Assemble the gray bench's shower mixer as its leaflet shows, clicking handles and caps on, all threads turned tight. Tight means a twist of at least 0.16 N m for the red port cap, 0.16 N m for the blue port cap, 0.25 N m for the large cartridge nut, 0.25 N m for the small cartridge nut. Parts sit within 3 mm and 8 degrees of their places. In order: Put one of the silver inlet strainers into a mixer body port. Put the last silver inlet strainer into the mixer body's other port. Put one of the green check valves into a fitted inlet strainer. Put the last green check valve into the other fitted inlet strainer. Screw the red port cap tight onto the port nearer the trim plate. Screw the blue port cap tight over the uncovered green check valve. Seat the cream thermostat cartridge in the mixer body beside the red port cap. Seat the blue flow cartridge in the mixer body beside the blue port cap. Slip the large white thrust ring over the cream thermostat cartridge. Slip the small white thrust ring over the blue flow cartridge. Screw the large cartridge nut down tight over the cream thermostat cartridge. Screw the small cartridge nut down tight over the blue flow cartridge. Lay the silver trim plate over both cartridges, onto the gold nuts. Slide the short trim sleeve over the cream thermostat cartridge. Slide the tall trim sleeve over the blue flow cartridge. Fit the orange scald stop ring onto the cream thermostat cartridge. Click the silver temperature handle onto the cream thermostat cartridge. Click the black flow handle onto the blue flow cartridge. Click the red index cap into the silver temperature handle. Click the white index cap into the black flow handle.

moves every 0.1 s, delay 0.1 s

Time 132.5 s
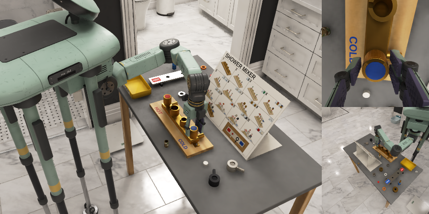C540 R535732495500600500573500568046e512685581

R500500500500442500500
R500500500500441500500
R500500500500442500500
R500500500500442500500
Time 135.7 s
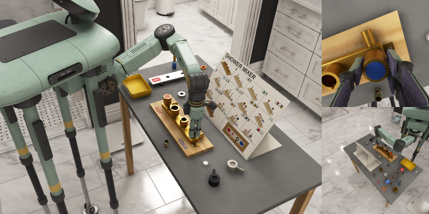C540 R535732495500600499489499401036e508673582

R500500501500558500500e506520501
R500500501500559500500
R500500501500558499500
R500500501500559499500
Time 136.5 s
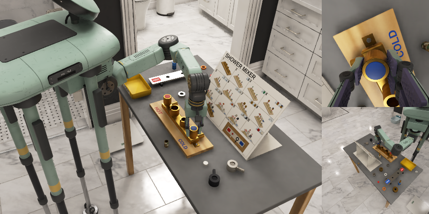C540 R535733495499600499401499517036e511685581

R500500501500558499500
R500500501500559499500
R500500501500559499500e501505500
R500500501500558499500e498493501
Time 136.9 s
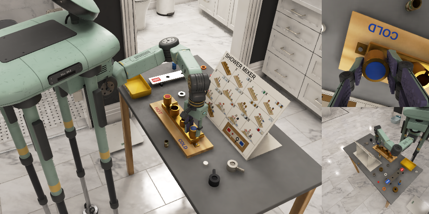C540 R535733495499600500437499578036e512686581

R500500501500558499500
R500500501500558499500
R501500501500560500500e500502501
R501500501500558500500e498494502
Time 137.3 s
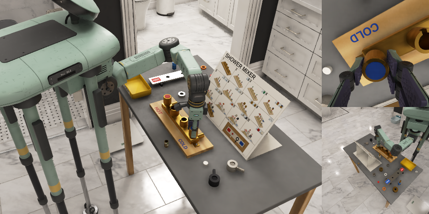C540 R535733495500600501524500597036e512686581

R501500501500558500500
R501500501500558500500
R501500501500544500500
R501500501500522500500
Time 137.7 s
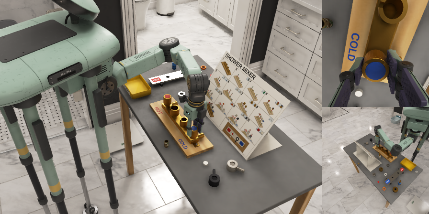C540 R535733495500600501582500558036e512686581

hold
hold
R500500500
hold
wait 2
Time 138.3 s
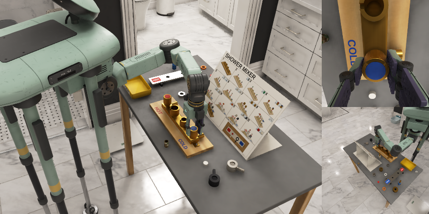C540 R535733495500600501591500541036e512687581

hold
R500500500500500500510
hold
hold
hold
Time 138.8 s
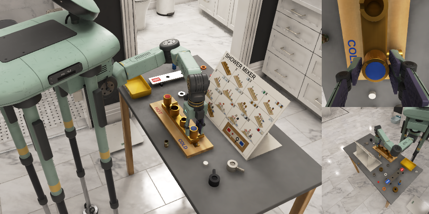C540 R535733495500600501591500541046e512687581

R500500500500490500500
R500500501500469500500
R501500501500451500500
R500500501500443500500
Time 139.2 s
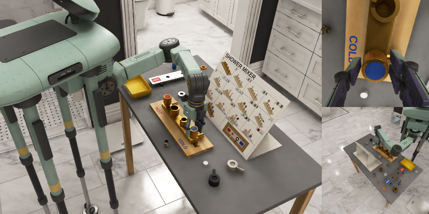C540 R535733495500600501577499564046e512686581

R500500500499442500500
R500500500500443500500
R500499500500443500500
R500499500500443500500
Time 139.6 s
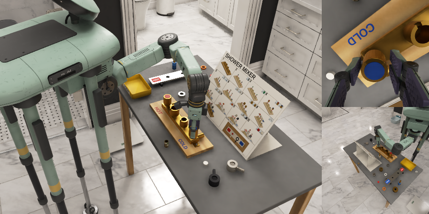C540 R535733495500600501507499600046e510681582

R500500500499443500500
R500500500499442500500
R500500500500443500500
R500500500500443500500
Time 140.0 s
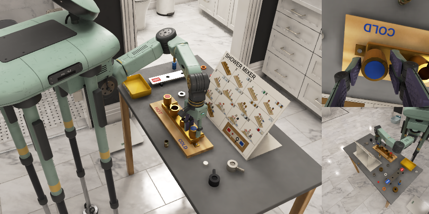C540 R535733495500600500426500567046e508673582

R500500500500442500500
R500500500500443500500e499498501
R500500500500444500500
R500500500499444500500e499500501
